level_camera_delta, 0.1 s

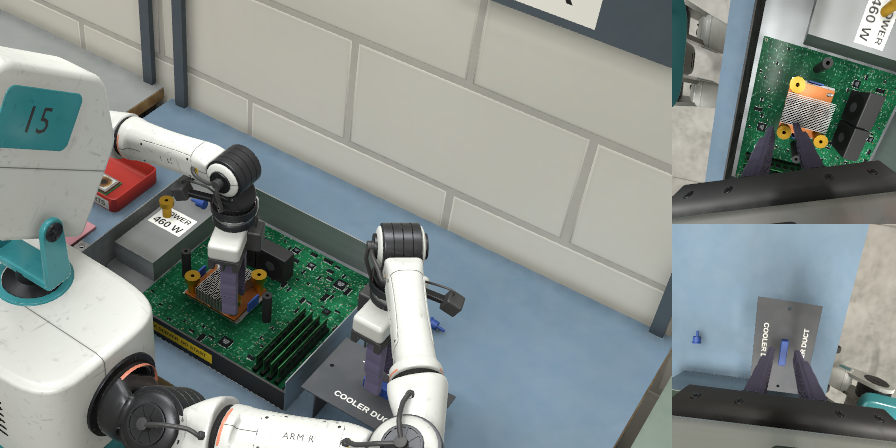R 148 1184 1007, 0 100 0, -56 0 -83, 35. L -80 1213 1181, 0 100 0, 18 0 98, 34. Base. Camera 1265, 5 66 75, 100 -7 0

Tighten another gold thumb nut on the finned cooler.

R500500500500500500500 L500500500500500500500 B500500500
